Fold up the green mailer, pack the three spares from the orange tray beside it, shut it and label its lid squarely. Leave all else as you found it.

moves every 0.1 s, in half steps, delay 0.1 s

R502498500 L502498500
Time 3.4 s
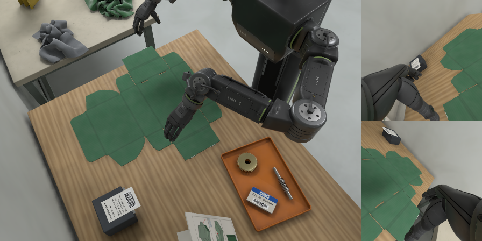C560 R454723492500600500421500439081t513490603i518589604m503590605r489590602l476588586e509627545 L485720373500600500579500561081t513510603i518411604m503410605r489410602l476412586e572681353

E510500
E535500
E567499
E594499
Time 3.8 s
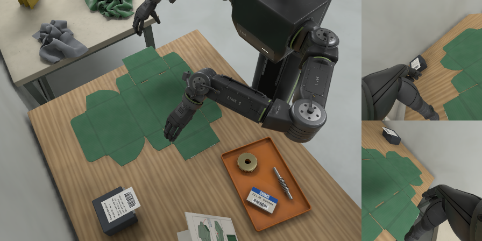C560 R454723492501600500421500439081t513490603i518589604m503590605r489590602l476588586e509626544 L485719373500600500579500561081t513510603i518411604m503410605r489410602l476412586e572681353

E603499
E590499
E560499
hold
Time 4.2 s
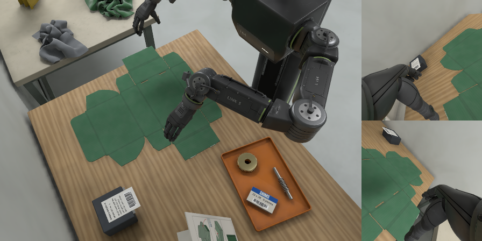C560 R454723492501600500421500439081t513490603i518589604m503590605r489590602l476588586e509626544 L485719373500600500579500561081t513510603i518411604m503410605r489410602l476412586e572681353

hold
hold
hold
hold
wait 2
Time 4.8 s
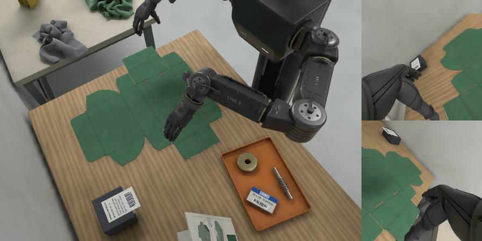C560 R454723492501600500421500439081t513490603i518589604m503590605r489590602l476588586e509626544 L485719373500600500579500561081t513510603i518411604m503410605r489410602l476412586e572681353

R503492500e497496503 L503492500e500494500
R503478500e497482503 L503478500e500480500
R503460500e499462499 L503460500e500462500
R503442500e504442487 L503444500e499450501
R501432501e508438491 L503432500e499442501
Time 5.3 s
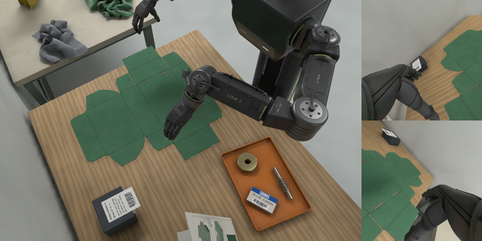C560 R454719492501600500421500439081t513490603i518589604m503590605r489590602l476588586e509624544 L485716373500600500579500561081t513510603i518411604m503410605r489410602l476412586e572678353

R503434500e504440496 L503436500e499442501
R503438500e501444501 L503438500e499442501
R503444500e497446500 L501444501e499446501
R501446501e496446499 L501446501e499448501
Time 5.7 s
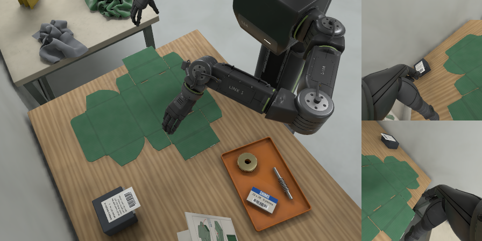C560 R454709492500600500421500439081t513490603i518589604m503590605r489590602l476588586e510614543 L485705373500600500579500561081t513510603i518411604m503410605r489410602l476412586e572669353

R501446501e496446499 L501444501e500446500
R501446501e496446499 L503446500e500446500
R503454500e489452503 L503454500e500450500
R503468500e486470512 L503470500e500464500
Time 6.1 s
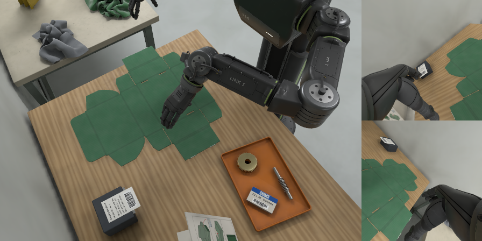C560 R454700492500600500421500439081t513490603i518589604m503590605r489590602l476588586e510605543 L485697373500600500579500561081t513510603i518411604m503410605r489410602l476412586e572660353

Re488486510
hold
hold
hold
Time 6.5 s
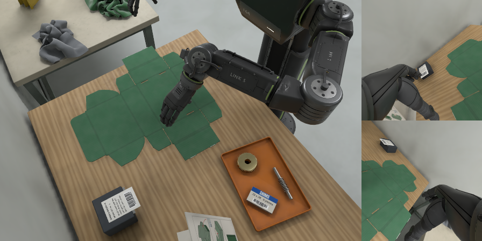C560 R454698492501600500421500439081t513490603i518589604m503590605r489590602l476588586e509601545 L485694373500600500579500561081t513510603i518411604m503410605r489410602l476412586e572655353

hold
L503500500
L498512493503504503500e503520497
L497532480504508507500e514546491
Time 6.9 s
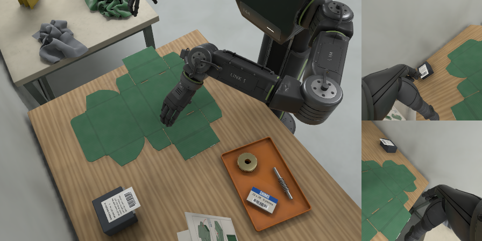C560 R454697492501600500421500439081t513490603i518589604m503590605r489590602l476588586e509601545 L485694373500600500579500561081t513510603i518411604m503410605r489410602l476412586e572655353

L495556462505512510500e528578488
L498580441505516513500e542602488
L509602418500516514500e558622491
L526618400495514514500e575626497
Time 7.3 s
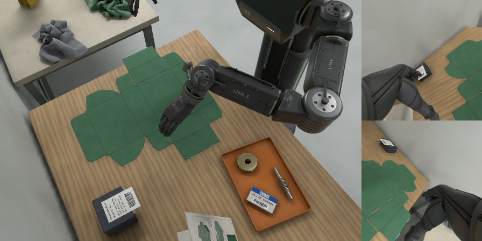C560 R454697492501600500421500439081t513490603i518589604m503590605r489590602l476588586e508601545 L484703367495600503583502555081t513510603i518411604m503410605r489410602l476412586e576665352

L545628391489512512500e586622505
Re498498496 L562628388482508508500e592606510
L571618396477506503500e588588515
L568596413477506501500e574566515
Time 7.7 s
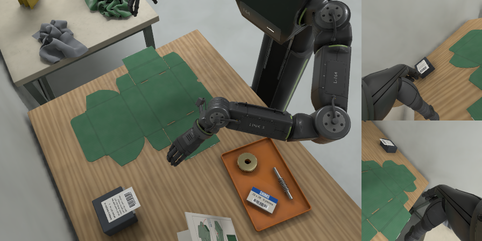C560 R454697492501600500421500439081t513490603i518589604m503590605r489590602l476588586e509601545 L490724350490599498587510549081t513510603i518411604m503410605r489410602l476412586e588684352

L553568438483504498500e554544513
L534538464490502499500
hold
hold
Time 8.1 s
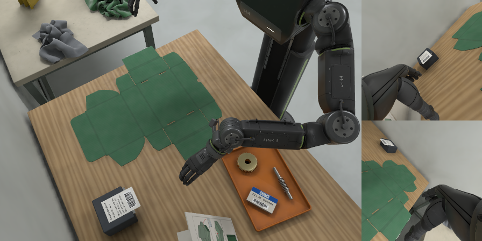C560 R454697492501600500421500439081t513490603i518589604m503590605r489590602l476588586e509601544 L498734339490599490588514546081t513510603i518411604m503410605r489410602l476412586e598693354

L503500500
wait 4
L503496503
hold
hold
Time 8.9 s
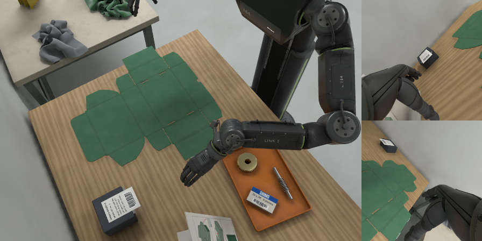C560 R454697492501600500421500439081t513490603i518589604m503590605r489590602l476588586e509601544 L498735339490599489588514546081t513510603i518411604m503410605r489410602l476412586e599693354

hold
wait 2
R496500502499500501500
R486502503497500506500
R472504504496498507500
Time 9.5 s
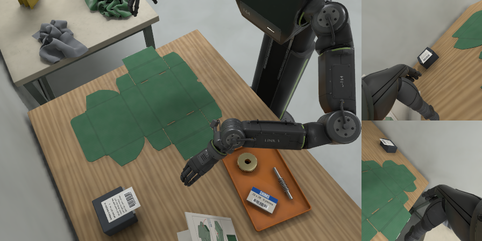C560 R454697492500600500421500439081t513490603i518589604m503590605r489590602l476588586e509601545 L499735339490599489588514546081t513510603i518411604m503410605r489410602l476412586e599693354

R460506504493498510500e470554555
R449512504492498512500e464572565
R438518502490498513500e455598579
R429526499491500516500e448620578
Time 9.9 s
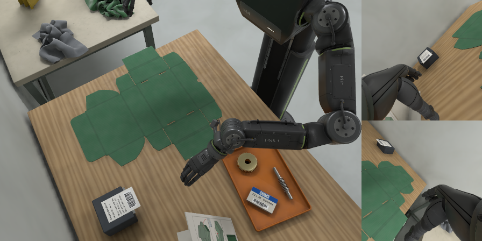C560 R449698492497600497422496438081t513490603i518589604m503590605r489590602l476588586e505608552 L499735339490599489588514546081t513510603i518411604m503410605r489410602l476412586e599693354

R423534494491500516500e444640574
R422546484491502516500e439660564
R421556472492502514500e435678546
R428566457493502513500e431694520
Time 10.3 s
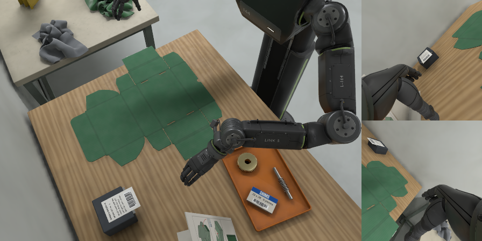C560 R435704491488599491423485438081t513490603i518589604m503590605r489590602l476588586e496628564 L499735339490599489588514546081t513510603i518411604m503410605r489410602l476412586e599693354

R435576438496500510500e431698495
R444580419e431700465
R456582401499498504500e436692437
R471578382500496503500e444678417
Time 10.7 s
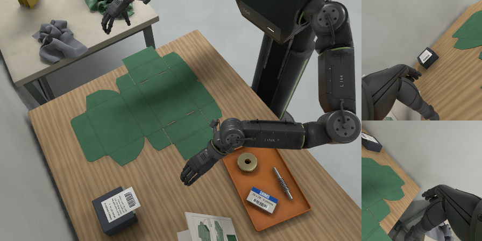C560 R424715482483598488423479439081t513490603i518589604m503590605r489590602l476588586e485659565 L498735339490599489588514546081t513510603i518411604m503410605r489410602l476412586e599693354

R485572367503492500500e449662394
R500562357504490498500e457644380
R513552355507488498500e467622372
R523540359507486498500e475600372
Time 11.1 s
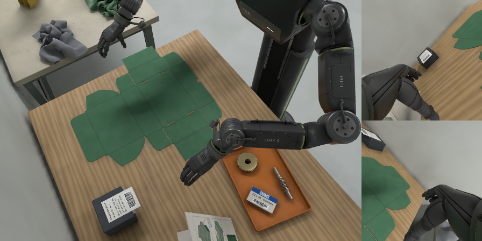C560 R420727465484598488425480437081t513490603i518589604m503590605r489590602l476588586e477686551 L498735339490599489588514546081t513510603i518411604m503410605r489410602l476412586e599693354

R530528369507486498500e483580379
R535520384507486498500e490562391
R533512404506488500500e495546407
R528506427e498532429
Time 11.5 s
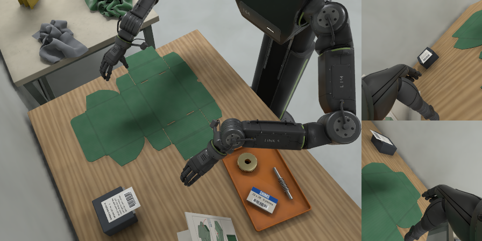C560 R424734441486599492430485430081t513490603i518589604m503590605r489590602l476588586e473701531 L499735339490599489588514546081t513510603i518411604m503410605r489410602l476412586e599693354

R520502453503494500500e499520452
R512500476
hold
hold
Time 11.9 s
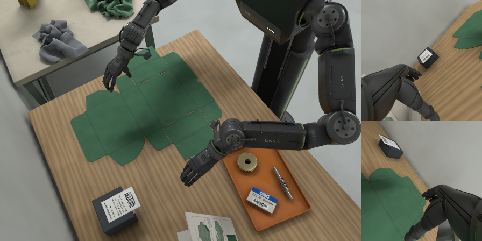C560 R427735432487599493433486427081t513490603i518589604m503590605r489590602l476588586e473705522 L499735339490599489588514546081t513510603i518411604m503410605r489410602l476412586e599693354

hold
R501498501
hold
hold
R503496503
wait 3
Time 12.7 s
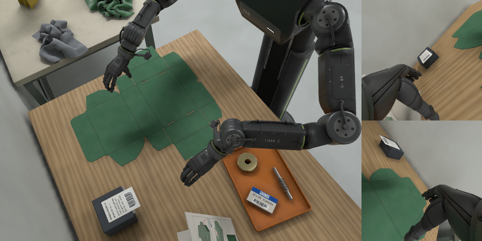C560 R427735431487599494433486427081t513490603i518589604m503590605r489590602l476588586e473705522 L499735339490599489588514546081t513510603i518411604m503410605r489410602l476412586e599693354

hold
B494494494
B484484484
B473474474
B465468467
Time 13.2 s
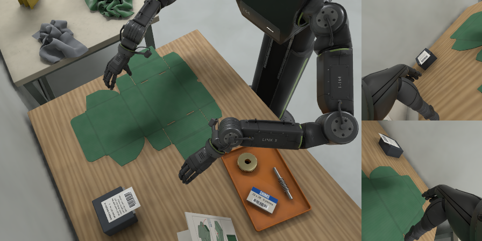C560 R427735434487599494432487427081t513490603i518589604m503590605r489590602l476588586e475705529 L497736341490599490588513545081t513510603i518411604m503410605r489410602l476412586e598693358

B463466464
B467469467
B475477476
B487488488
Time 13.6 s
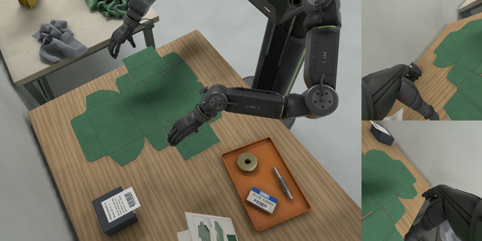C560 R428734476486599494425486435081t513490603i518589604m503590605r489590602l476588586e484705559 L487734376489599490592514535081t513510603i518411604m503410605r489410602l476412586e589693377

hold
hold
hold
hold
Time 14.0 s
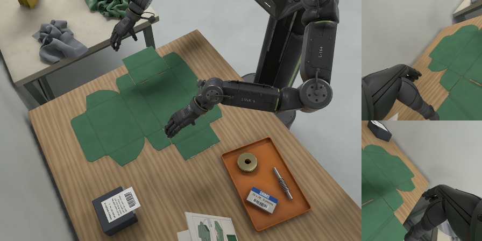C560 R428735482486599495424486437081t513490603i518589604m503590605r489590602l476588586e486705565 L486735380489599491593514533081t513510603i518411604m503410605r489410602l476412586e587693381

hold
hold
hold
hold
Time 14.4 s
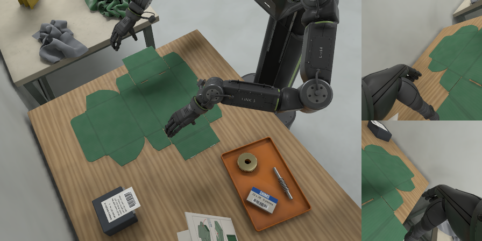C560 R428735482486599495424486437081t513490603i518589604m503590605r489590602l476588586e486705565 L486734381489599491593514533081t513510603i518411604m503410605r489410602l476412586e588693381

hold
hold
hold
hold
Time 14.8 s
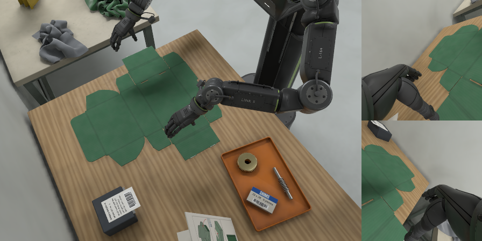C560 R428735481486599495424486437081t513490603i518589604m503590605r489590602l476588586e486705565 L486735380489599491593514533081t513510603i518411604m503410605r489410602l476412586e588693381

hold
R503530500506500492500 L502530501504500491500
R503562500514500483500 L503562502507500480500
R503598500520500475500 L503598502510500468500
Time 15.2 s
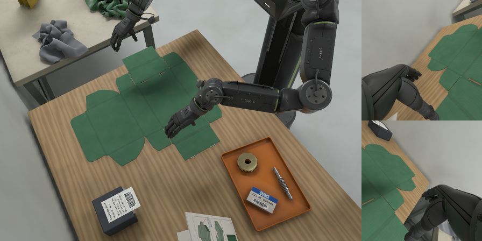C560 R428737482488599497423489437081t513490603i518589604m503590605r489590602l476588586e486705565 L486737380491599492594511533081t513510603i518411604m503410605r489410602l476412586e587694381

R502616497524500470500 L503616502512500462500
R504612498524500470500 L503612502513500465500
R504596501520500475500 L505596503511500471500
R506570502514498483500 L506570502507500480500
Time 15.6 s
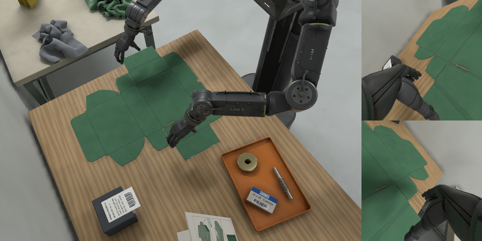C560 R429755482504599510423510437081t513490603i518589604m503590605r489590602l476588586e486708557 L487755381511599499594490533081t513510603i518411604m503410605r489410602l476412586e580698385

R506550502509498491500 L506550502504498488500
R506538502505500496500 L506538502
R506532502 L505532503500500497500
R503522502 L503522502
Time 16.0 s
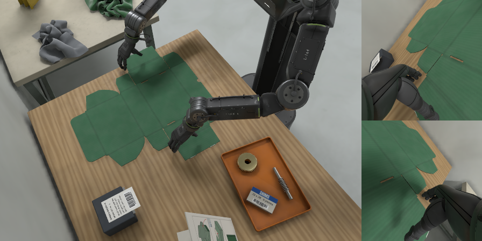C560 R430763482510598515425517437081t513490603i518589604m503590605r489590602l476588586e486709552 L487763381518598502593483534081t513510603i518411604m503410605r489410602l476412586e576701388

hold
hold
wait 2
R502500501 L502500501
R502504501 L502504501
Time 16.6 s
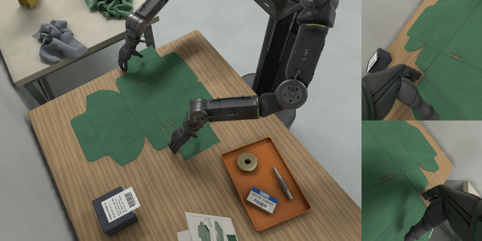C560 R430766482510598515424518437081t513490603i518589604m503590605r489590602l476588586e487710551 L488766381518598501593483533081t513510603i518411604m503410605r489410602l476412586e575702389

hold
hold
hold
B497500500
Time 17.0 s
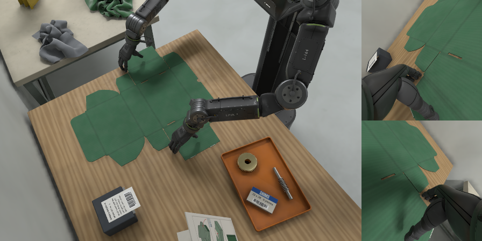C560 R430766482510598515424517437081t513490603i518589604m503590605r489590602l476588586e487711551 L488766381518598501593483533081t513510603i518411604m503410605r489410602l476412586e575702389

B487499501
B473498502
B460496503
Rm501494502 Lm501507502 B450495504
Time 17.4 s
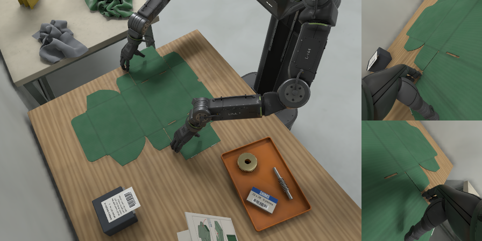C560 R433766484509598515424517437081t513490603i518590604m502595604r489590602l476588586e491710554 L491766383517598501593483534081t513510603i518410604m503405604r489410602l476412586e580702392

Rm501494502 Lm501507502 B442495505
Rm501495501 Lm501506502 B439495505
Ri500498501 B440495505
Li500502501 B445495504
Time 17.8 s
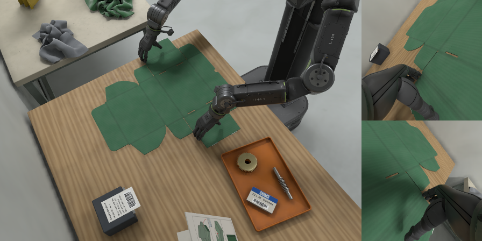C560 R452766495509598515425517436081t513490603i518590604m503590605r489590602l476588586e510711566 L511766395517598501592483535081t513510603i518410604m503410605r489410602l476412586e602702405

B452496503
Lm500502500 B463497503
L498504499501500498500 B476498502
Rm500500501 L498504499m500501500
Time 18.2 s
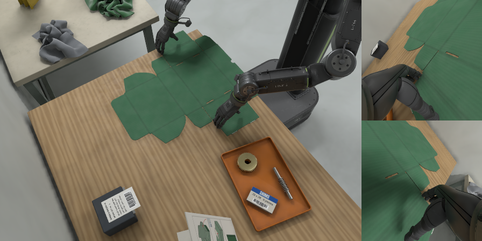C560 R472766507509598515426517435081t513489603i518589604m504588605r489590602l476588586e527711577 L533766408517598501592483536081t513510603i518411604m504412606r489410602l476412586e619702418

Rm500501500
Lm499500500
Rm499502500 Lm499497500
Ri500501500m499505500 Li500499500m499494500
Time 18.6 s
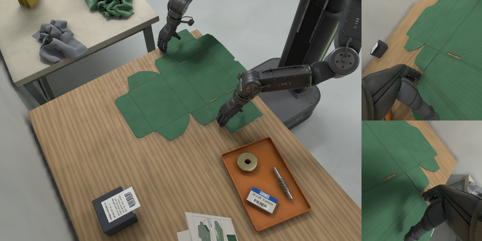C560 R473766508509598515426517435081t513489603i518588604m504585606r489590602l476588586e529710578 L534766409518598502592483536081t513511603i518412604m504416606r489410602l476412586e621702419

Rm499506500 Lm499493499
Rm499506499
Lm499494499
Rm499505499
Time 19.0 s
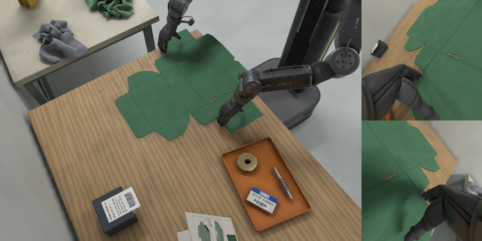C560 R474766508509598515426517435081t513489603i518588604m504587606r489590602l476588586e529711578 L534766409518598502592483536081t513511603i518411604m503413605r489410602l476412586e621702419

Rm499505499 Lm500494500
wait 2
Rm500502500
Lm500496499
R511500506500500500500m501501500 L511500506500500500500
R530498517m501500500 L528498519
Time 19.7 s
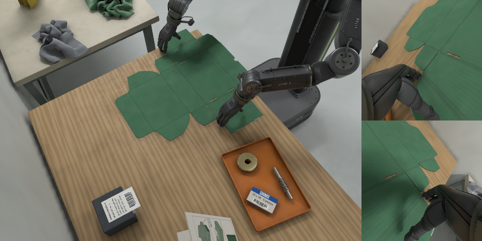C560 R474766508509598515426517435081t513489603i518588604m503592605r489590602l476588586e529711578 L534766409517598502592483536081t513511603i518412605m503410605r489410602l476412586e621702419

R548498529 L548498529
R563498540i500501500m501498501 L562498537
R569496544m500498501 L569496542m501502501
R571496546m500498501 L570496543m500503501
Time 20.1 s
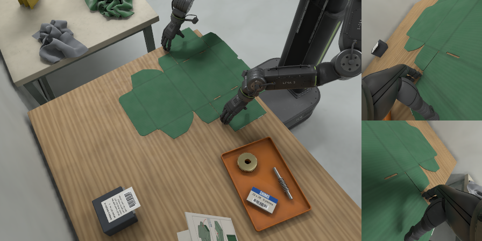C560 R479766511509598515426517435081t513489603i517589604m504592605r489590602l476588586e531712585 L540766412517599501592484536081t513511603i517411604m503406604r489410602l476412586e628702417

R569498542m500498500 L566498542m500504501
R564500541m500497500 L563500540
R552490531 L546488529m500503500
R531472518 L519470512500502500500m500503500
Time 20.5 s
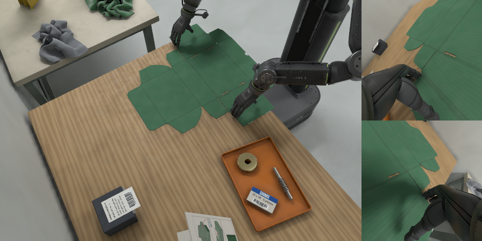C560 R490766518509598515426517435081t513490603i517589604m503591605r489590602l476588586e535712596 L550766419517599501592484536081t513510603i517412605m503409605r489410602l476412586e638702415

R525462496500496500500 L496456492503500502500
R536466475496486502500 L486456482511496506500m501500500
R560476453494476505500 L489466474520492510500m500499500
R586488435491466508500 L496478469530488513500
